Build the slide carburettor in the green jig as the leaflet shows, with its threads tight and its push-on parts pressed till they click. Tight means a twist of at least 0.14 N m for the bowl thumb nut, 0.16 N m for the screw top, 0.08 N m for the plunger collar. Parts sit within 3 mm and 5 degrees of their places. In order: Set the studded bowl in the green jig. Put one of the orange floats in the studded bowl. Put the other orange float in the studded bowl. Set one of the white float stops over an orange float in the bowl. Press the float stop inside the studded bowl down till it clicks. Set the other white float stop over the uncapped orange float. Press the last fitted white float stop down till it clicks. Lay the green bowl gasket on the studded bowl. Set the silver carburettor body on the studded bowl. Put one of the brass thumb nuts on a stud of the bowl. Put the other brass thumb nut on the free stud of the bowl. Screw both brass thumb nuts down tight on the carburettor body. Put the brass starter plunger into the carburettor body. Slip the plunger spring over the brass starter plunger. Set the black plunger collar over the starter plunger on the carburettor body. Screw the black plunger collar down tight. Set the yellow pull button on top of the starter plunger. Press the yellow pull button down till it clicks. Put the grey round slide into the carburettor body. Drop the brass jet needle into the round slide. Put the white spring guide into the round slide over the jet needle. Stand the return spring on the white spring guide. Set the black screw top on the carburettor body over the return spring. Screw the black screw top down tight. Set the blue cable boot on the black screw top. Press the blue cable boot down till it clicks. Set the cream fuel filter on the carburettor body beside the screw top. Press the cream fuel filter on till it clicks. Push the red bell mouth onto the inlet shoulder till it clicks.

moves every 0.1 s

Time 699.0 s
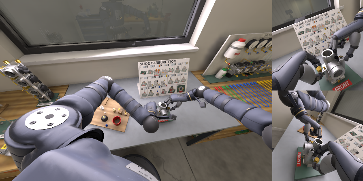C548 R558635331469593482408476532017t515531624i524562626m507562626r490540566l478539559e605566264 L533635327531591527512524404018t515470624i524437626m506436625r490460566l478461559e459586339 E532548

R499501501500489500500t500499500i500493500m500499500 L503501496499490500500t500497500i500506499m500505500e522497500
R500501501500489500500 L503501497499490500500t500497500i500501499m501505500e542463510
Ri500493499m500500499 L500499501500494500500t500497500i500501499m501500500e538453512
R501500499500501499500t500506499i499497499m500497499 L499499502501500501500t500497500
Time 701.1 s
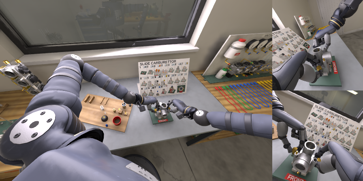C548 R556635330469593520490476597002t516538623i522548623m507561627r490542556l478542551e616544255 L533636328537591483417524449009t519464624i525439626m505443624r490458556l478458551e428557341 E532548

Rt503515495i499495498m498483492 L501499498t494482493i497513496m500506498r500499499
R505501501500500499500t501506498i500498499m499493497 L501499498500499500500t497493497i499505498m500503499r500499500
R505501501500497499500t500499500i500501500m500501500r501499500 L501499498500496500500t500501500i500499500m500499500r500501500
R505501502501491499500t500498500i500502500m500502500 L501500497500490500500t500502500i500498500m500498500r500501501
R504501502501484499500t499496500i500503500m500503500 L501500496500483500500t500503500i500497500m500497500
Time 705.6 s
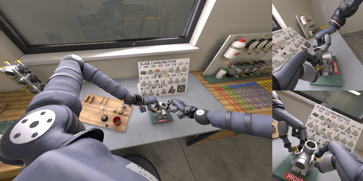C548 R557636331468593519486476596002t517538623i523548623m507561626r490542556l478542551e617545254 L533636329537591485419524446009t520464624i525437626m505443624r490458556l478459551e429557341 E532548

R504500502501489499500t500498500i500502500m500503500r500499500 L501499496499488499500t500502500i500498500m500498500
R503500503501480499500t499496500i500504500m500504500 L502500496500480499500t500503500i500497500m500497500e504521499
R503501503500470499500t497495500i501507500m500505500r499500501l500500501 L502500496500469500500t499505500i500496499m500494500r500500501l501500501e513533499
R504501503500462499500t496491500i501512501m500503499r500499504l501497503 L501500496500461500500t497507500i499496499m501492501r500502503l501501504e528539501
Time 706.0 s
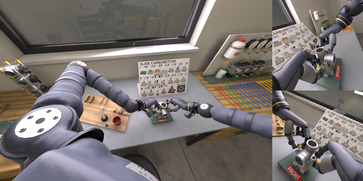C548 R556635332465593509460476588009t519535623i523552623m507565626r490541556l478542551e619553251 L533635328541591496438524425016t520468624i525434626m505439624r490459557l478460552e431565341 E532548

R505501503500459500500t494490501i501512502r500499503l500498505 L501501496500458500500t496506500i499499499m501493501r500501506l501501503e544539502
R504501503500458500500t495492500m499500499r500499506l500499503 L502501497500458500500t496503501m501497501e554540499
R501500503500459500500t498498501i500504501l500500502 L501500498500459501500r500500503l500500502
R498500502500464501500t500502500i500502500r500500504l500501503 L500500497500463501500t498500500r500500502e551535489
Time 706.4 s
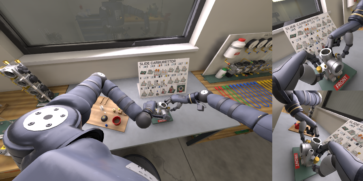C548 R558636332467593486414476544026t514525624i524564625m506566625r490540563l478540555e611566258 L533635327535591521497524403025t516473625i524432625m506433625r490460563l478461556e450581340 E532548

R498499501500478501500t501503500r500500502l500500503 L500500497500477500500r500500502
Ri500502500r500500502 Lr500500502l500500502
Rr500500502 Lr500500502
Rl501500501
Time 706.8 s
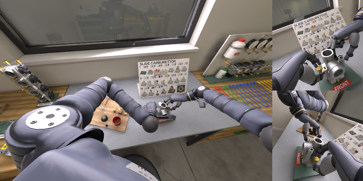C548 R558636332468593482409475533023t515527624i523564625m506566625r490540565l478540558e605568264 L533636327532591526510524403025t515473624i524432625m506434625r490460565l478461558e458587338 E532548

Ri501503501 Ll501500502
R498500499l501499501
R498500499500497500500t500504500i501497500m500496500 L500500499500497501500t500496500i499505500m500505500
R499500499500492499500i500495500 L500499499500492500500e512504498
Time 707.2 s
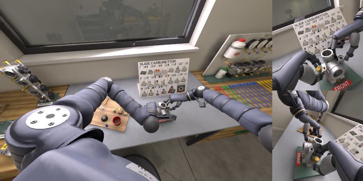C548 R558636332469593481408475530020t515529624i524563625m506564625r490540566l479539559e604568264 L533636327531591527513524404021t515471624i524435625m506436625r490460566l479461560e458587338 E532548

R499500500500489499500t500504500m500496500 L501500498500490500500t500496500i500505500m500505500e521497500
R499500501500489500500t500499500i500496500m500495500 L504501497499490500500t500496500i500505500m500505500e539469509
R499500501500491500500i500495500 L501500499500491500500i500503500m500505500e548448512
R500500500500497500500i500495500m500496500 L499499502501496501500t500496500i500501499m500501499e530459509
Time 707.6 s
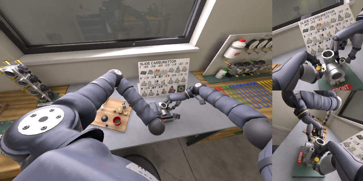C548 R557636332472593477404476517016t515528624i524558626m506559625r490540566l479539559e598569269 L534635327528591531526524407014t515468625i524439626m506440626r490460566l479461560e472576341 E532548

R501500499500507500500i500499500m500495500 L499499501500507501500t500498499i500503499m500502499
R501500498500521500500t500502500i500498500m500499500 L498500501500520500500t501488496i499507498m500505497r500499498l500500498
R501500498500530500500t501512497i499494498m500496498r500500498l500501499 L497500502500529500500t501482494i498511497m500510496r500500497e459487510
R502499497500534500500t502522493i498489496m500492495r500500497l500500498 L498499502500534500500t501481494l501500497e442493507
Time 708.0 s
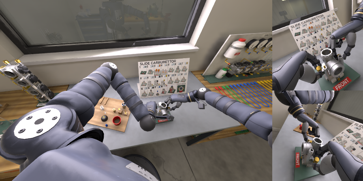C548 R557636332467593487414476546013t514530624i524557626m506558625r490540565l479539559e608567261 L533636327535591521496524403011t517466624i524440625m506441624r490460564l479461558e466568344 E532548

R501499497500536500500t503526491i497487495m499489494l501500497 L499499502500535500500t500479492i498511496r500500497e435492504
R500499497500536500500t504518494i498490496m499491495r500500497l501500497 L499499502500536500500t499478491i498512496m500509496r500500497l501500498e439487499
R499499498501536500500t506516496i498493497r500500497 L499499501500536499500t497477490i498513495r500500497l500500498e443483496
R499499498501535500500t509517495i498493497m500490495r500500497l500500498 L500498501500536499500t495477490r500500497l500500498e447484493
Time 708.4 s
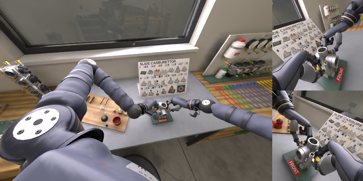C548 R557636331465594502443477579010t509532623i524554625m506559625r490540562l479539556e619560250 L533636328540591504455524414009t522465624i524440625m506444623r491460561l479460555e441564344 E532548

R498498498501535501500t511519494i498493497m500488494r500500497l500500498 L500498501500536500500t492478490m500506498r500500497l500500498
R498498499501534501500t513522492i498492496m499486493l500500498 L499498501499535500500e469486492
R500499499500528500500t512524492i499494498r500501497l500501498e487473516 L500498501499528499500t490478491m500503500r499499498l500499498
R501499500500516499500i499497498m499485492l500501498 L500498500499516499500
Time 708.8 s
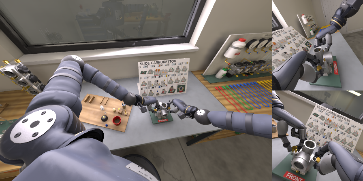C548 R557635331469593519488476596007t513533623i523550623m505560626r490540558l479540553e617545254 L533635328538591484419524446008t522465624i524439625m506445622r490460558l479460553e429558341 E532548

Rt508522492i499497499
Rm500484492r499501499l500501499 Lt489478491i497515495r500499499l500499499
hold
Lt488478490r500499499l500499499
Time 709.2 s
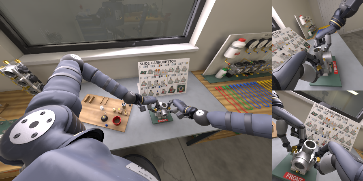C548 R557636331470593520489476596007t513534623i523551624m505560626r490541557l478541551e616544255 L533635329537591484418524448008t522464624i524438626m506445623r490459557l478459552e428557341 E532548

R501499502500499500500t505513496i499497499m500489495 L500500497500499499500t493487495i498510497m500502500
R502500502500497500500t498501500i500499500m501498500 L500501497500497499500t499498499i500502499m500501499l500501500
R501500502501493500500t497498500i500501500m501501500 L500501497499494500500t501502500i500499500m500499500r500501501l500501501
R501500503501487500500t497497500i500503500m501503500 L500500496499487500500t500503500i500498500m500498500
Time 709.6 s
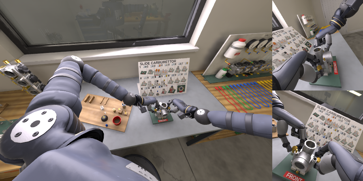C548 R557635331469593518484476596009t515533624i523552624m505562627r490541557l478541551e617545254 L533635328538591485421524444010t523465624i524436626m505444623r490459557l478459552e428558341 E532548

R502500503500478500500t498496500i500504500m500503499 L501500496500478500500t499503500i500497499m500496500
R502500503500468500500t499494500i501509500m500504499r500499502l500499501 L501500496500468500500t498506500i500496499m500494500r500500501l501500501e516531500
R503500503500461500500t500495501i501511501r500499504l500500503 L501500496500461500500t496505500m501492501r500500504l500500503e530538501
R504501503500458500500t500496501i500509501m501502500l500499503 L500501496500457500500t495504501i499499500m501491502r500501504e545541501
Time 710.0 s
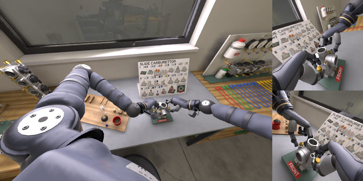C548 R557636332464593504446476581021t514527624i524560624m505566625r490540559l478540553e619558250 L533636328541591502450524417021t521471624i524432625m505438623r490460559l478459553e434570342 E532548

R502501503500458500500t501500501m501500500r500501505l501498504 L501501496500457500500t495502501m501495502r500500506l500501502e555542498
R500500503500459500500l501499505 L501501497500458500500m500499501l500500502e557540493
R499499502500465501500t501502500r500501503 L500500497500464500500i500501500r500499503
R498499500500480501500r500500502l500500502 L500500497500479500500t499500500r500500502l501500502
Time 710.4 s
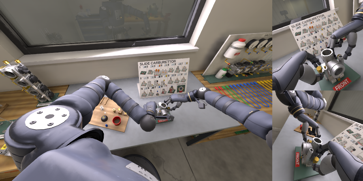C548 R558636332468593483410475535023t515527625i523564625m506566625r490541564l479539558e607567262 L533636327533591525508524403025t516473625i524433625m506433625r490459565l478460556e455585339 E532548

Ri500501501l500500501
R499499498i501502501r500499501
Rr500499501 Ll500500501
Ri501502500 Ll500500501
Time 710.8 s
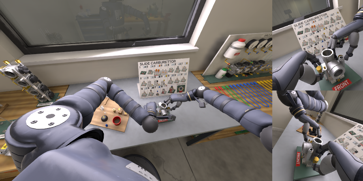C548 R558636332468593483409475533023t515527625i523565625m506566625r490540565l478539559e605568264 L533636327532591526510524403025t515473625i524433625m506434625r490460566l478460558e457587338 E532548

Rt500502500i501499500m500498500 Lt500498500i500502500m500501500l500501502
R499500499500496499500t500506500i500496500m500495500 L500499499500496500500t500494500i500505500m500504500
R498500499500492499500m500495500 L500499499500492500500e512503498
R498500500500490500500t500503500i500495500m500495500 L500500499500490500500t500495500i500505500m500504500e520497500
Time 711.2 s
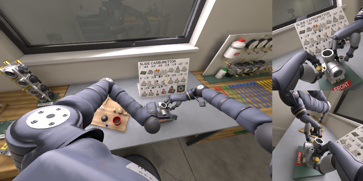C548 R558636332470593481407476528017t514530625i523561625m506562625r490540566l478539559e603568266 L533636327531591528515524404017t515469625i524437626m506437625r490460566l478461559e460588338 E532548

R499500501499489500500t501500500i500495500m500495500 L504501496499491500500t500495500i500501500m500504501e538471509
R499500500499491500500i500495500m500495500 L502500498500491500500t499500500m500504501e549447514
R500500500500497500500t501510498i499498499m500498499 L499499502501496501500t500497499i499503499m500501499e533456509
R501501499500506500500t501521494i499495498m500496497r500500498l501500498 L498499502500505501500t501488496i499508498m500505497r500500498l501500498
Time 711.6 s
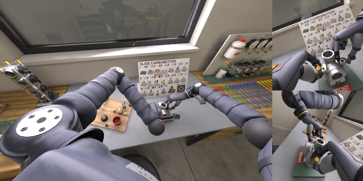C548 R557636332472593477405475518013t515531625i524559626m506559626r490540566l478539559e597570270 L533636327528591531525524406014t515467625i524438626m506438626r490460566l478461560e474573341 E532548

R501501498500519499500t502529489i498490495m499491494r500500497 L498500501499518501500t502479492i499510497m500506496r500500497
R500500498500529500500i498488495m499488494l501501497 L497500502500529500500l501500497e461486510
R500499498500534500500t503526490i498487495m499486494r500500497 L498499503500534500500t501481493i498510497m500508497r500500497e443492508
R499499498500535500500r500500497l501500498 L498499502500535500500t500479492i497512496m500508497r500500497l501500497e432496504
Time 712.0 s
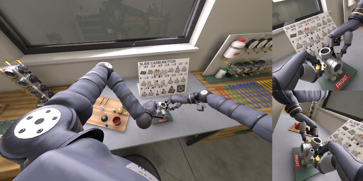C548 R557636332466593488417477550010t511534624i524558625m506561626r490540563l479540556e611566258 L533636328536591519491524403010t518464624i524440625m506439624r490460563l479461557e460568345 E532548

R499499498501536500500t507525491m500485493l500500498 L498499502500536499500t499477491m500509497
R499499498501536501500t509525490i497491496m500484492r500500497l500500498 L499499502500536499500t497477490i498512495r500500497l500500498e441484496
R499499498501535501500 L500498502500536499500t495477490i498513495m500506498l500500498
R497499498501535501500t512524490i498496498m498482491r500501497l500501498 L500498501500536499500t493476490m500503499r500499497l500500498e460482492
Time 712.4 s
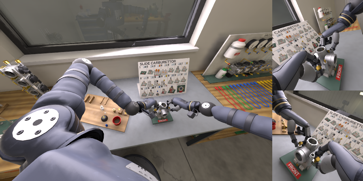C548 R557636331465593509458476588006t506536623i523552623m508562626r490540559l479540554e620557249 L533636328541591497440525424007t523464624i524439625m505444622r491460559l479461554e436562343 E532548

R497499499501534500500t515524491l500501498 L500499500499534500500t491477490i498514495m501502500l500499498e469485493
R499499500500529500500t518523491i499497499m498481490r500501498e485470519 L500499500499529500500
R500499501500517499500t520523492r500501498l500501498 L500498499499517499500t488479490m501501501r499499499
Rt522522492m501481490
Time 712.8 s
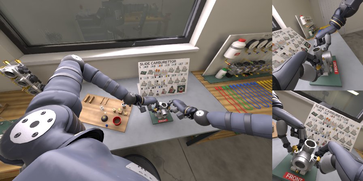C548 R557636330470593520489476596005t505537622i523551623m505562627r490541556l478541551e616544254 L533636328538591484419525447006t524462623i525438626m505444622r490459557l479460552e428557341 E532548

L500499497499502500500t486479490m501501501r499499499l500499499
Rt520523491m500479489r499502500 L500499497499501500500
Ri498496498m499481490 Lt485479490i497515494m501501501r500499499l500499499
Rt507515495i499498499m500487494r500501500 L499500497t492487495i498510497
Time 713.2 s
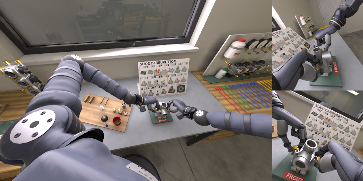C548 R557636330470593520489476596004t517538623i523551623m503562626r490543556l478542551e616544255 L533636329537591484418524448007t523462623i525438626m505443623r490458556l478459551e428557341 E532548

R501499502500498500500t494502499i500501500m502498499r501499500 L500500496499498500500t498497499i499503499m500501500
R502499503500494500500t491498500i501502501m501502501 L500499495499494500500t500501500i500499500m500499500r500501501l500501501
R501499504501487500500t492496499i501504500m501503500r500499500 L500499496499487500500t500502500i500498500m500498500
R501500504501479500500t494496500i501505501m501503500 L500500497499479499500t500503500i500498500m500497500
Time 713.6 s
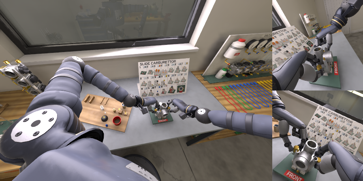C548 R557636331467593516476476594012t511533624i524554623m505565627r490542556l478542551e618546253 L533636328539591489426524437012t524465624i525434626m505441623r490459557l478459552e429559341 E532548

R502500504500469500500t496495499i500507500m501505499r500499501l500500501 L501500496500469500500t499507500i499497499m500494500r500500501e514533499
R503501504500461499500t501495500i500508501m501502499r500499502l501497503 L501500496500461500500t494508500i499498499m501492501r500500502l501501504e528539501
R504501504500458499500t504495500i500508501m500500499r500499506l500499504 L500501496500458500500t493507501m501492502r500499504l501501503e543541501
R502501503500458500500t505498501i500506502l501498504 L501501497500457500500t493504501m501497502r500501504e554540499
